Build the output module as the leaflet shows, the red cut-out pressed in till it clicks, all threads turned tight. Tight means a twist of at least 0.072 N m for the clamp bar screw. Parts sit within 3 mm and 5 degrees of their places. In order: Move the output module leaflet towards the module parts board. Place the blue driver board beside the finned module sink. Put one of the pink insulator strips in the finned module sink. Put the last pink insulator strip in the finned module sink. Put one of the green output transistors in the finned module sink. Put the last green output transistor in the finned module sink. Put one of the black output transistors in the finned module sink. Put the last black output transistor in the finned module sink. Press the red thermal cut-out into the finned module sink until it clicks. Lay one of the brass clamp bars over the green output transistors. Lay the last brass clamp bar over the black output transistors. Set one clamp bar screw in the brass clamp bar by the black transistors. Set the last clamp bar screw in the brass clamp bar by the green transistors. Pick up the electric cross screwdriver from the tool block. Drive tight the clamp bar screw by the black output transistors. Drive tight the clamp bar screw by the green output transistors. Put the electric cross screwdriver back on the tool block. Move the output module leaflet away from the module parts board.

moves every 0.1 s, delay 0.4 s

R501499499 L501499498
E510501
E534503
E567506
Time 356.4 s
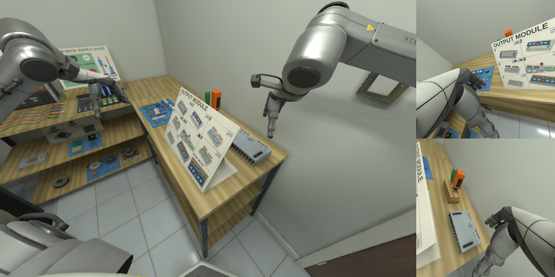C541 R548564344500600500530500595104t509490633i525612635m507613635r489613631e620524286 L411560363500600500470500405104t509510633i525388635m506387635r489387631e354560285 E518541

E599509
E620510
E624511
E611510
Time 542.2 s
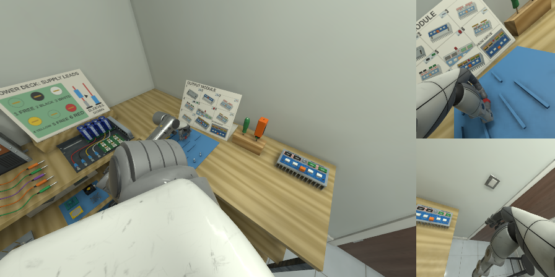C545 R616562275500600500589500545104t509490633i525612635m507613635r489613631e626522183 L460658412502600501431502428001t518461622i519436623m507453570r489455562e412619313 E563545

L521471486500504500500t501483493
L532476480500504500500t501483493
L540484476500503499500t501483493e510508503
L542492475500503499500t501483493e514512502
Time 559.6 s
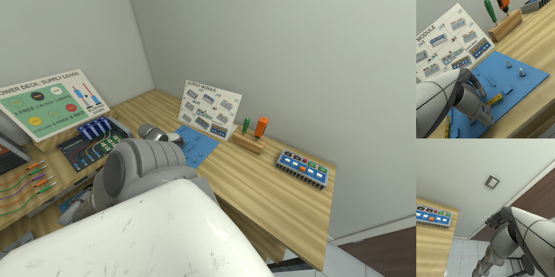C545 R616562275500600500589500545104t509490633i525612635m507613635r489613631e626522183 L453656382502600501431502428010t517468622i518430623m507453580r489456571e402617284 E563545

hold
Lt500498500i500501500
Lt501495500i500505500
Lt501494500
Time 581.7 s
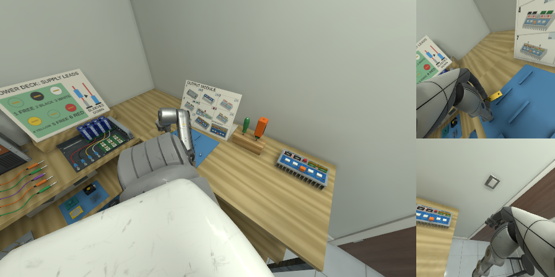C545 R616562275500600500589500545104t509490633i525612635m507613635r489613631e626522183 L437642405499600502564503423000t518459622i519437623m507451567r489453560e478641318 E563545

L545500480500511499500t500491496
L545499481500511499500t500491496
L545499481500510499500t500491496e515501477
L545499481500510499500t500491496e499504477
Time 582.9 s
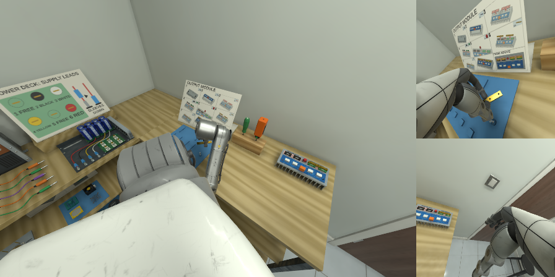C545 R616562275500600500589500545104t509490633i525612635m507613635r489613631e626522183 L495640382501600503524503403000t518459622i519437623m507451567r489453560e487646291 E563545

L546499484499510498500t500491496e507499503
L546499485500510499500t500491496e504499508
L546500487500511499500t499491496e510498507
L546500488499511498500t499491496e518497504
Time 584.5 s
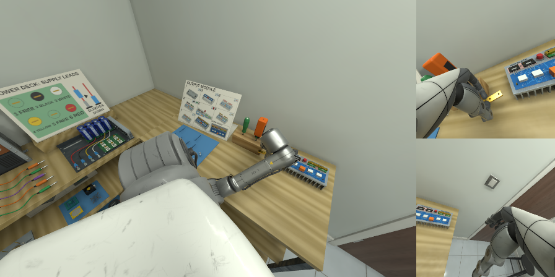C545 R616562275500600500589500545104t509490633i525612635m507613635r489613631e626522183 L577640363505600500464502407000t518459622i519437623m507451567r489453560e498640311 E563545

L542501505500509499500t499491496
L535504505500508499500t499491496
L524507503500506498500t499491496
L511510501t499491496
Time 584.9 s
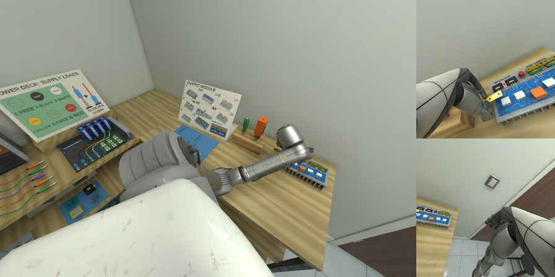C545 R616562275500600500589500545104t509490633i525612635m507613635r489613631e625522183 L597641366506600499450502413000t518459622i519437623m507451567r489453560e509634319 E563545

L503508500t499491496
L499504500t499491496
Lt499491496i502508497
Lt499491496
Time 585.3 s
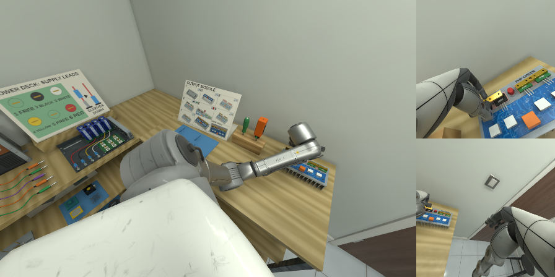C545 R616562274500600500589500545104t509490633i525612635m507613635r489613631e625522183 L613643367506600497440501420000t518459622i519437623m507451567r489453560e518628322 E563545

Lt499491496
Lt499491496
Lt499491496
Lt499491496
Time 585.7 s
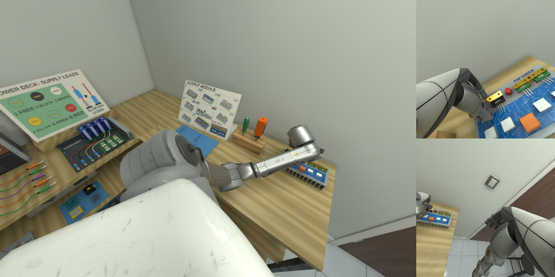C545 R616562274500600500589500545104t509490633i525612635m507613635r489613631e625522183 L614645368507600497440502420000t518459622i519437623m507451567r489453560e517629322 E563545

L499498500t499491496
Lt499491496
Lt499491496
Lt499491496
Lt499491496
Lt499491496
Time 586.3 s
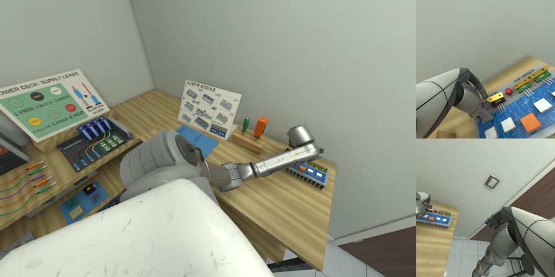C545 R616562274500600500589500545104t509490633i525612635m507613635r489613631e625522183 L614645368507600497440502420000t518459622i520437623m507451567r489453560e517629322 E563545

Lt499491496
Lt499491496
Lt499491496
Lt499491496
Lt499491496
L499499499499499500500t499491496
L499499500495497500500t499491496
L499498500492495500500t499491496
L499497500490494500500t499491496
L499498500490494501500t499491496
L499499500494496501500t499491496
L499500500498499500500t499491496
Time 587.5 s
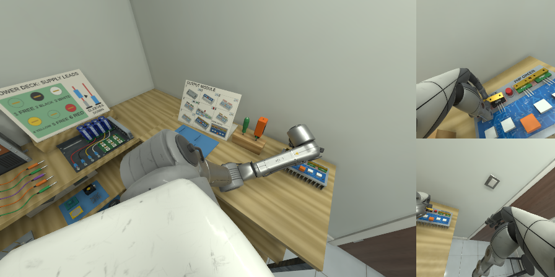C545 R616562274500600500589500545104t509490633i525612635m507613635r489613631e625522183 L614645368507600494442500419000t518459622i520437623m507451567r489453560e518628322 E563545

L499501500t499491496
L499502500t499491496
L499502499t499491496
L499502499t499491496
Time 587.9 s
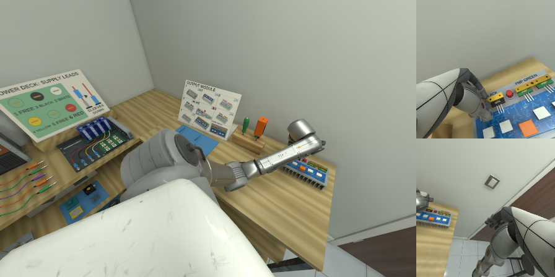C545 R616562274500600500589500545104t509490633i525612635m507613635r489613631e625522183 L614645367507598482448489415000t518459622i520437623m507451567r489453560e522626321 E563545

L499501499t499491496
L499501499t499491496
L499502499t499491496
L499502500t499491496
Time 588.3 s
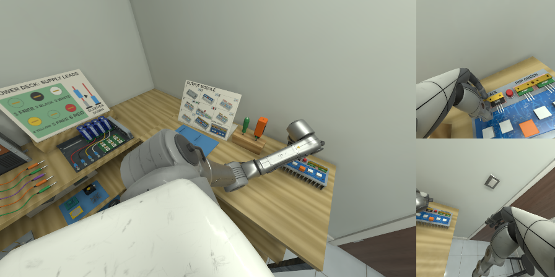C545 R616562274500600500589500545104t509490633i525612635m507613635r489613631e625522183 L613646368508598482448488415000t518459622i520437623m507451567r489453560e521627321 E563545

Lt499491496
L499500499t499491496
Lt499491496
Lt499491496
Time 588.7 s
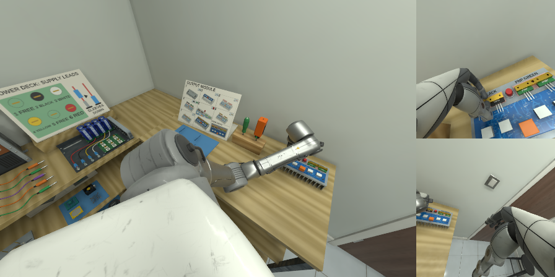C545 R616562274500600500589500545104t509490633i525612635m507613635r489613631e625522183 L613648367508598482448488415000t518459622i520437623m507451567r489453560e521627321 E563545

Lt499493497i500506497
Lt500498499i500502499
Lt500501500i501500500
Li501499500
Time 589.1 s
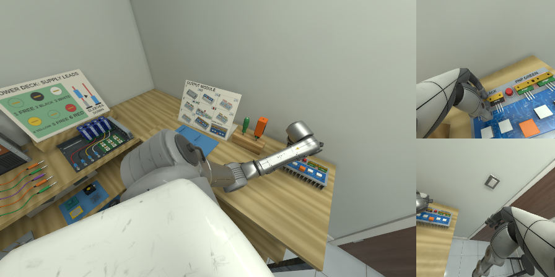C545 R616562274500600500589500545104t509490633i525612635m507613635r489613631e625522183 L614648368508598482448488415000t518459622i520437624m507451567r489453560e521627321 E563545

Lt500501500i500499500
Lt500502500i500499500
Lt499504500i499497500
Li499496500
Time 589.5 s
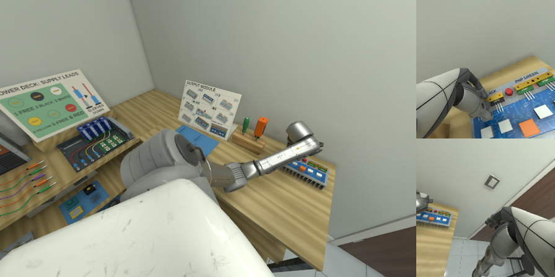C545 R616562274500600500589500545104t509490633i525612635m507613635r489613631e625522183 L614648368508598482448488415000t518459622i520436624m507451567r489453560e521627321 E563545

Li499498500m500500501
Lt500502501m500501506r500502505
Lt500502501i500501500
Lm500500506r500501506
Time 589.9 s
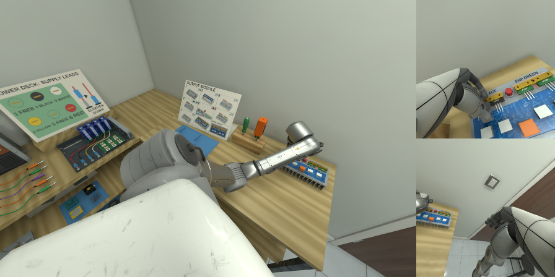C545 R616562274500600500589500545104t509490633i525612635m507613635r489613631e625522183 L613648367508598482448488415003t518461622i520434624m507451567r489453560e521627321 E563545

Li499501500m500500506r500501506
Lt500501500m500501506r500501505
L499496500
L498487499500499500500r500501502
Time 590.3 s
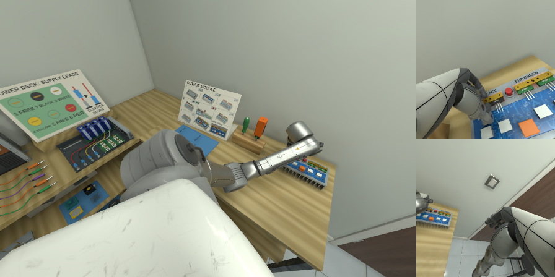C545 R616562274500600500589500545104t509490633i525612635m507613635r489613631e625522183 L613648367508598482448488415006t517464622i519432624m507452572r489455564e521627321 E563545

L494479498500498500500
L478480494502493502500e490502506
L460487490503487503500e476510506
L449493489503484504500e473515497
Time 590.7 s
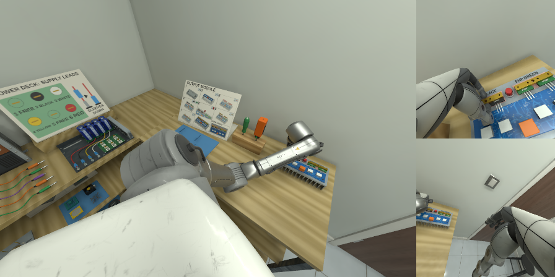C545 R616562274500600500589500545104t509490633i525612635m507613635r489613631e625522183 L613648368508598482448488415007t517466622i518432624m507453579r489456570e521627321 E563545

L445497488502483505500e476516488
L445499487502483506500e478515486
L446500487502484506500
L446500488502483506500
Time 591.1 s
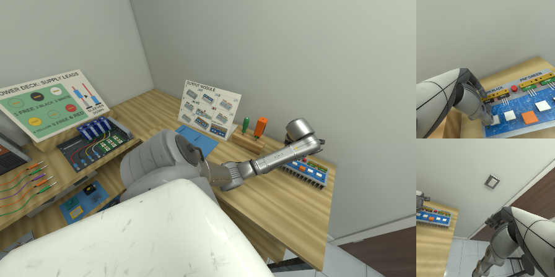C545 R615562274500600500589500545104t509490633i525612635m507613635r489613631e625522183 L604641366508599485458490410007t517466622i518432624m507453579r489457571e516629322 E563545

L446499489502483506500e493514464
L446499491501483506500e507513444
L445501491500483507500e510509443
L444501493500483508500e506505454
